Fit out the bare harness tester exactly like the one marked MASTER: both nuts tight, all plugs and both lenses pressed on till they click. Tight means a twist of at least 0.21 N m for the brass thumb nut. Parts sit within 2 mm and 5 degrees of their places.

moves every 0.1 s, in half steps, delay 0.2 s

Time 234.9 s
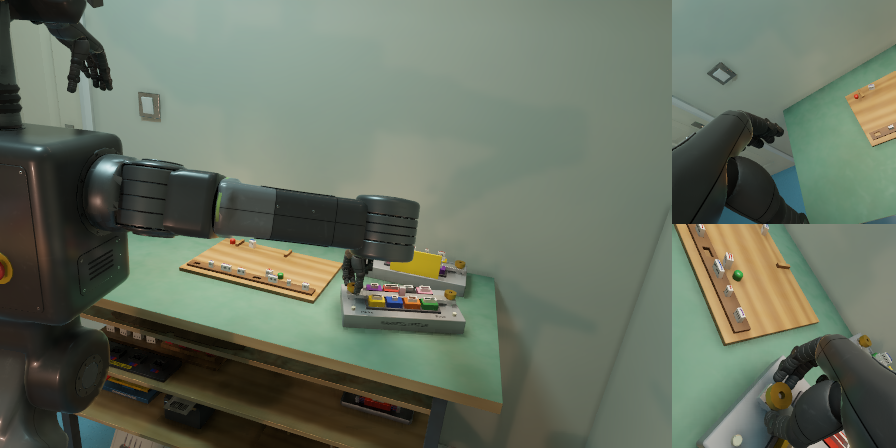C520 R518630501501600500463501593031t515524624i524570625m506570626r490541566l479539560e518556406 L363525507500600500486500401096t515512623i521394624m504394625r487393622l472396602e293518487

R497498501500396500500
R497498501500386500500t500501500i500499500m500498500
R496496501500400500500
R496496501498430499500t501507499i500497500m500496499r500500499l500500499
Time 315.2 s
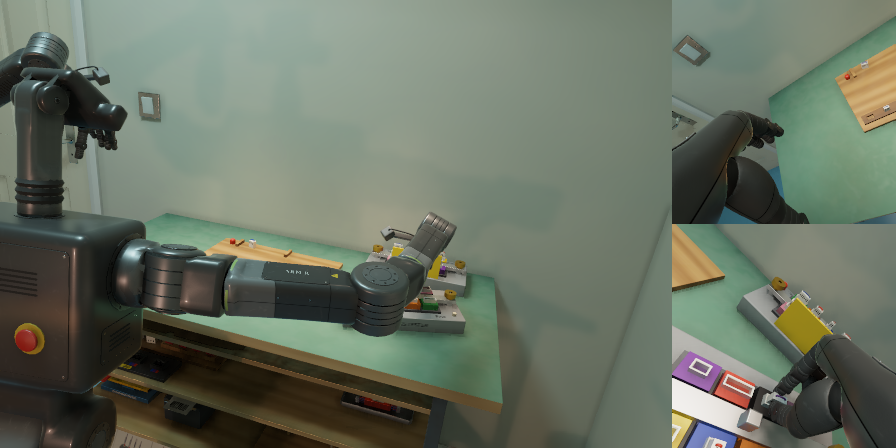C520 R554629510498600510506490599000t515535624i517554626m506545562r490543555l478542550e520589413 L363559507500600500486500401096t515512623i521394624m504394625r487393622l472396602e291549493

R499496497t500497501i499506498r500498507l501498506
Rt499500501i499500499m500499506l500499503
R496482499t500501500i500498500m500499505
R494456498i500498500m500500505r500500502l500500502
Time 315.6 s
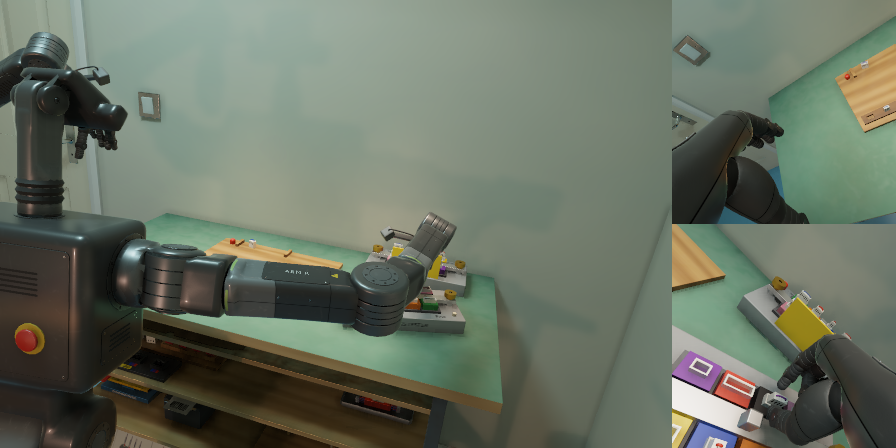C520 R554629510498600510506491599010t515530624i515566625m506544568r490541560l478540554e520589413 L363559507500600500486500401096t515512623i521394624m504394625r487393622l472396602e291550493

R468444506500504500500m500500502r500500502
R423454513498508499500m500500502r500500502
R384470522498510499500r500500502l500500502
R366484525498510499500
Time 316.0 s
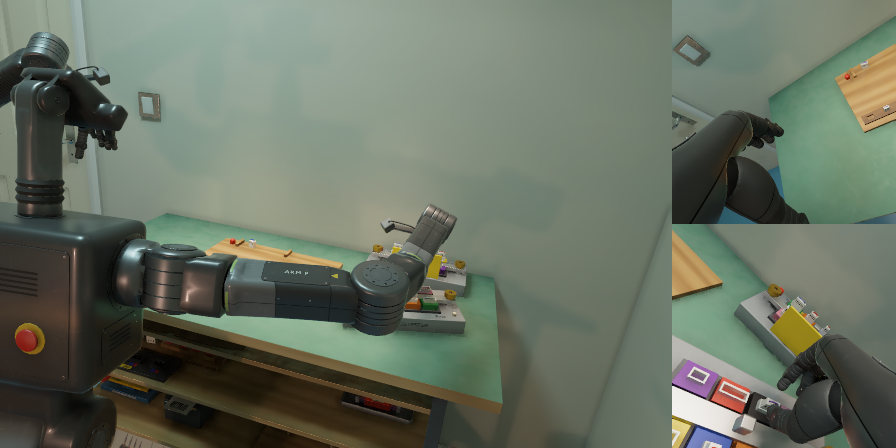C520 R553623510498600510507490599008t515531624i516564625m506544573r490541564l478540557e520589413 L363559507500600500486500401096t515512623i521394624m504394625r487393622l472396602e291549493

R364492526500510500500r500499501
R361496527500510500500l501500501
R361498527500508500500
R358500528497508501500
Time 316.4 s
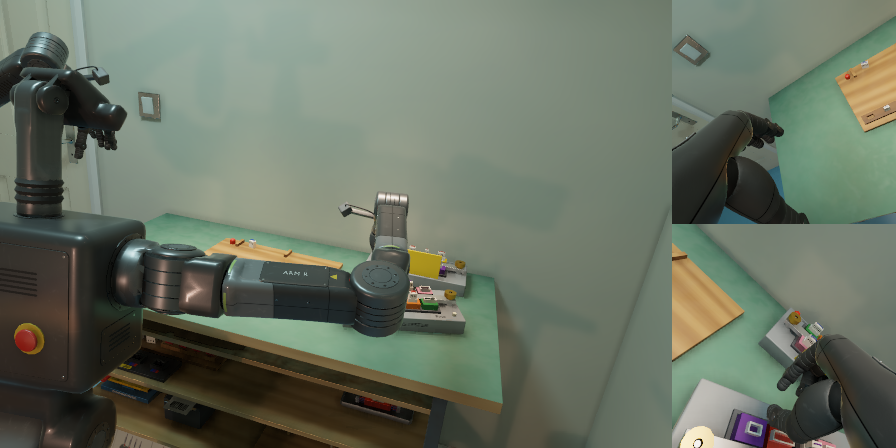C520 R528619515500600509513491599007t515531624i516563625m506543574r490541566l478540559e520588411 L363559507500600500486500401096t515512623i521394624m504394625r487393622l472396602e291550493

R358502528497508501500l500499500e497508563
R361504527500508500500
R361504527500508500500
R362510525500508500500
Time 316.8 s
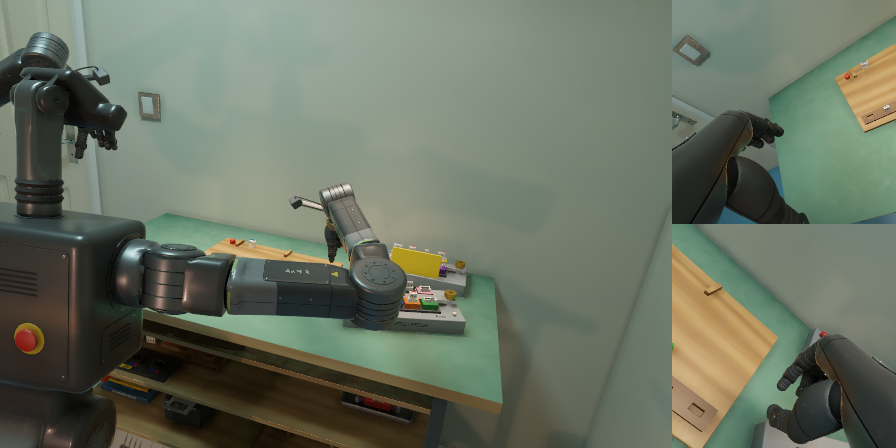C520 R501619522500600508519492598007t515531624i516563625m506543574r490540566l479539560e520590421 L363559507500600500486500401096t515512623i521394624m504394625r487393622l472396602e292549493

R361508527500508500500e469514612
R361510527498508499500e458512619
R361510527498508499500e446510623
R361512527500508500500e432512620
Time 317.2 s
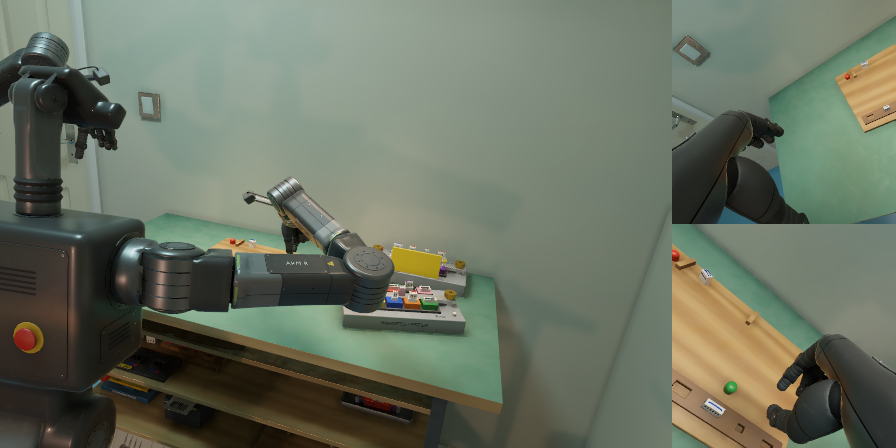C520 R474621527501600508525492597007t515531624i516563625m506543574r490540566l478539559e516593439 L363559507500600500486500401096t515512623i521394624m504394625r487393622l472396602e292549493

R362518525500508500500e420514618
R364520526498508499500e409514612
R368528525498508499500e400514603
R377532524500510500500e400516585
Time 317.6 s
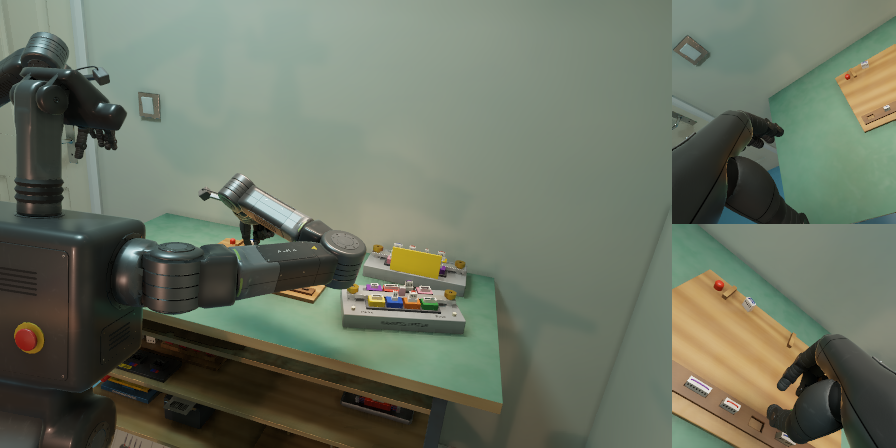C520 R447624533502600507530493595007t515531624i516563625m506543574r490540566l478539559e503595463 L363559507500600500486500401096t515512623i521394624m504394625r487393622l472396602e292549493

R401540516500510500500e416520564
R437546510500508500500
R473536505
R491518501
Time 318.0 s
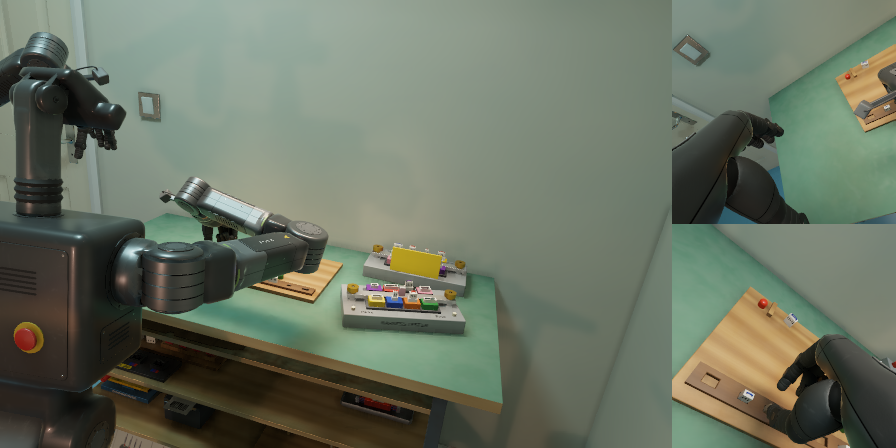C520 R422631538502600506536494593007t515531624i516563625m506543574r490540566l478539559e484599481 L363560508500600500486500401096t515512623i521394624m504394625r487393622l472396602e292549493

hold
hold
hold
hold
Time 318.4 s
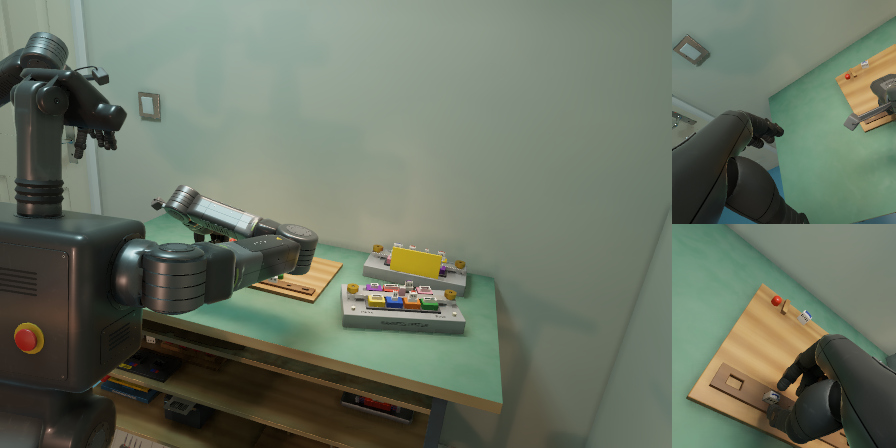C520 R419636539502600506538494592007t515531624i516563625m506543574r490540566l478539559e481601483 L363559507500600500486500401096t515512623i521394624m504394625r487393622l472396602e292549493

hold
R503498497
hold
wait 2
R502508505500502500500
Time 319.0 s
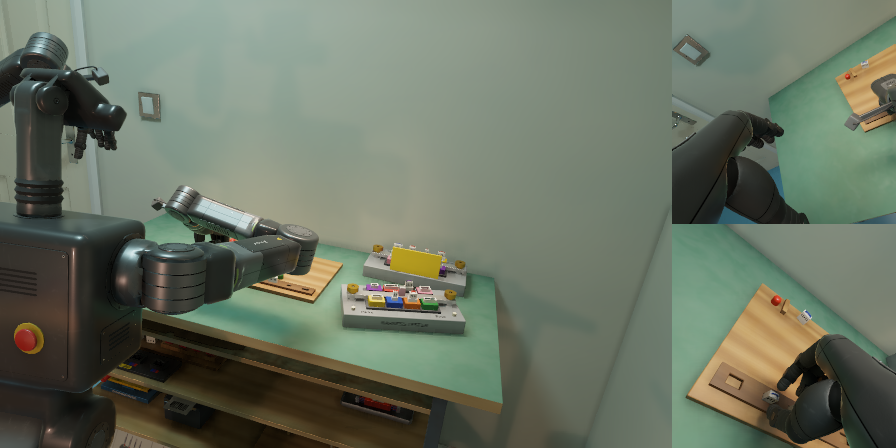C520 R419636539502600506538494592007t515531624i516563625m506543574r490540566l478539559e481601483 L363559507500600500486500401096t515512623i521394624m504394625r487393622l472396602e292549493

R505516510
R504518508500502500500
R501512503t500501500i500498500
R501506498t500503500i500496500
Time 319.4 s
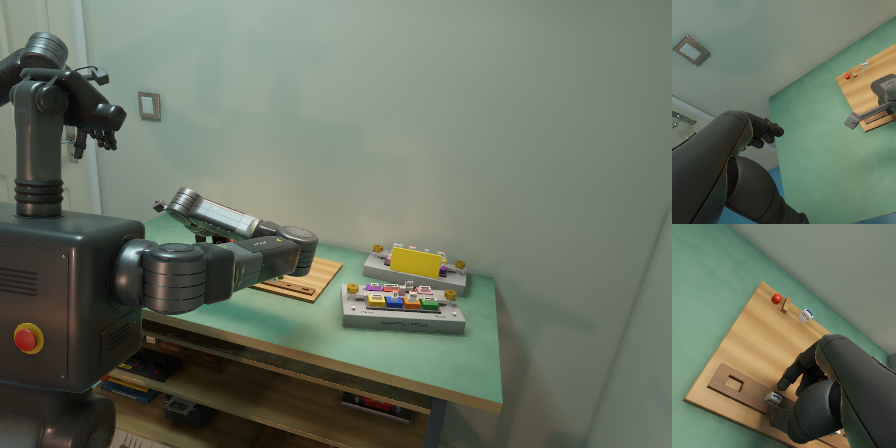C520 R420638541502600506539494592007t515531624i516563625m506543574r490540566l478539559e481602483 L363559507500600500486500401096t515512623i521394624m504394625r487393622l472396602e292549493

R501504498i500496500
Rt499503500i500495500
Rt500503500i501495500
Rt500503500i501495500
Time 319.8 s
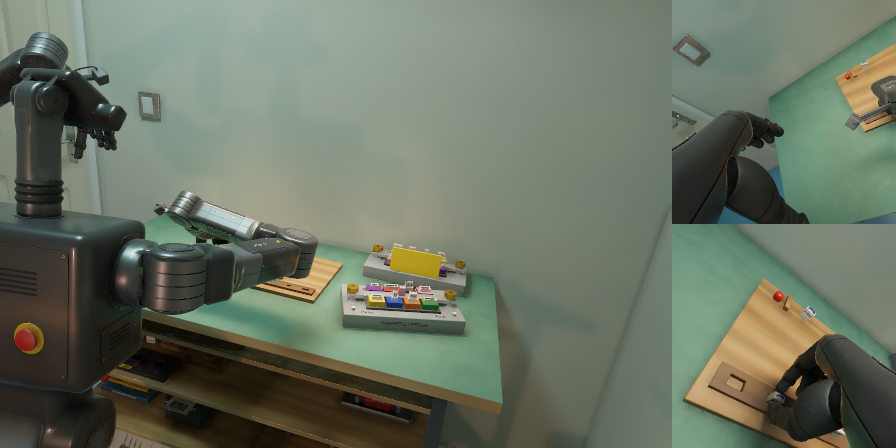C520 R420640541502600506539494592003t515533624i516560625m506543574r490540566l478539559e481603483 L363559507500600500486500401096t515512623i521394624m504394625r487393622l472396602e292549493

Rt500503500i500495500
Rt500503500i500496500
R505484498t501503499i501495498
R513460494500496500500t501509497i502490496m500500497r500500498l501501498
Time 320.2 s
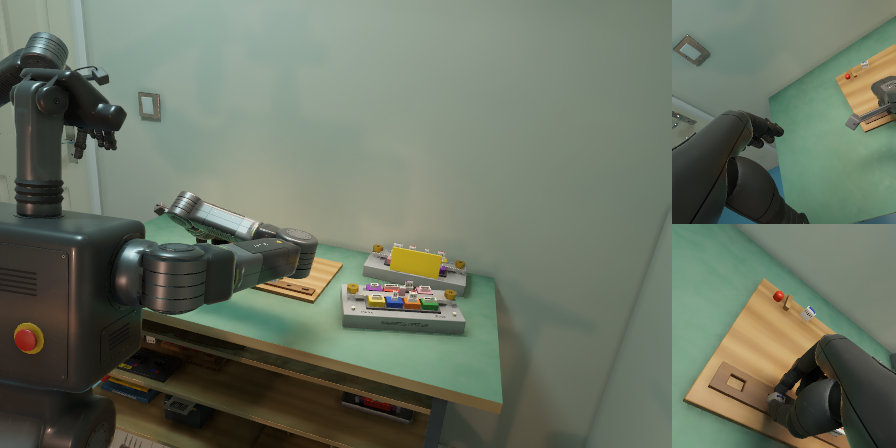C520 R420640541502600506539494592000t515535624i516556626m506543574r490540566l478539559e481603483 L363559507500600500486500401096t515512623i521394624m504394625r487393622l472396602e292549493

R539440486500494500500t502513495i503486494r500500497
R579438475500490500500i502488495m500500497l501501497e572466451
R613446468500490500500t501514496i502487495m500500497r500500497e597470424
R630456463500488500500t501513496m500500497r500500497l500500498e604476403
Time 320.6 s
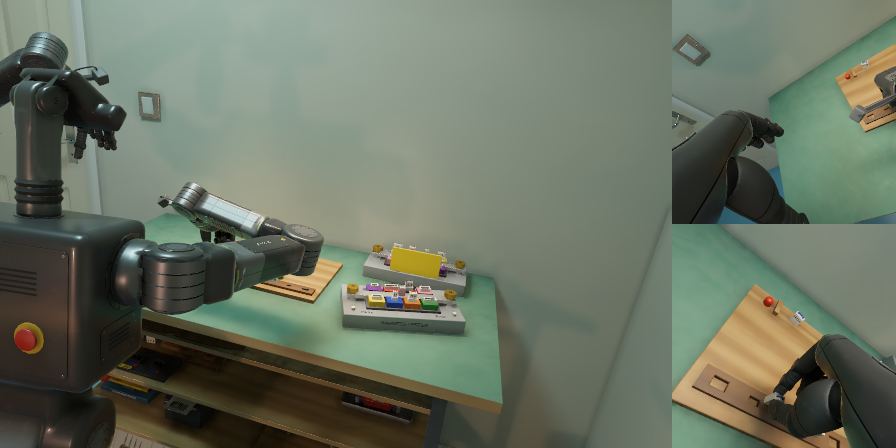C520 R425632539502600506536494593000t515537624i517554625m506543572r490540564l479540558e484601481 L363560508500600500486500401096t515512623i521394624m504394625r487393622l472396602e292549493

R637466461499490502500m500500497r500500497l500500498e598482391
R637470460499490502500m500500497r500500497l500500498e590484379
R637476460500490500500e577484372
R637478460500490500500i502486494m500500497r500501497l500501498
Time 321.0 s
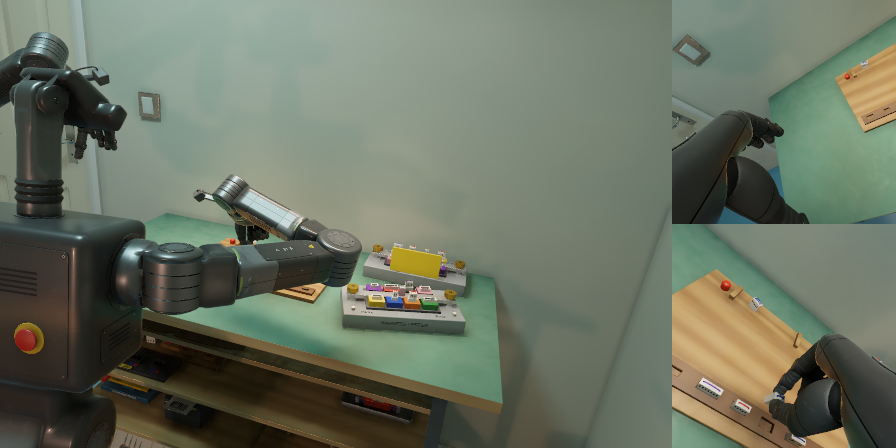C520 R450625532501600506529494595000t515537624i517554625m506543568r490540561l479540555e503595463 L363560507500600500486500401096t515512623i521394624m504394625r487393622l472396602e292549493

R637482460500492500500
R639484460500492500500m500500497l500501498
R639488460500490500500
R639490460500490500500m500501498r499501499l500501498
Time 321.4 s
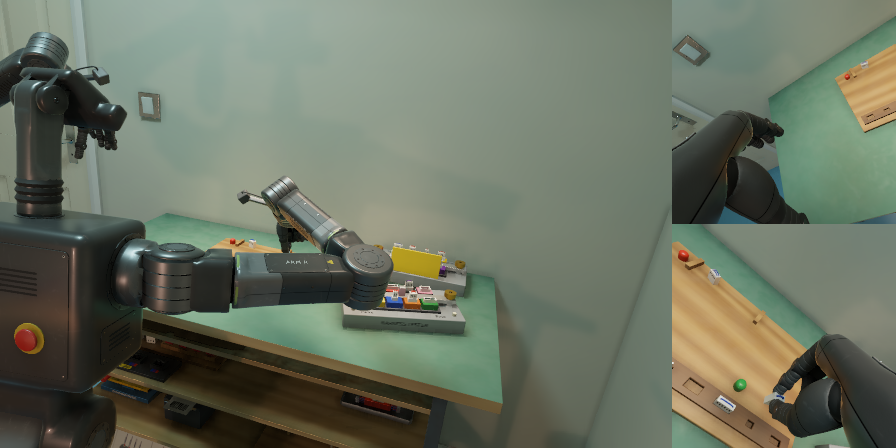C520 R478621524501600506523494597000t515537624i518554625m506544565r490541558l479541553e516592438 L363559507500600500486500401096t515512623i521394624m504394625r487393622l472396602e292549493

R640492458501490498500
R637494460501490498500
R635498461501490498500t502513496i501487495m500501500r500502499
R628504463500490500500
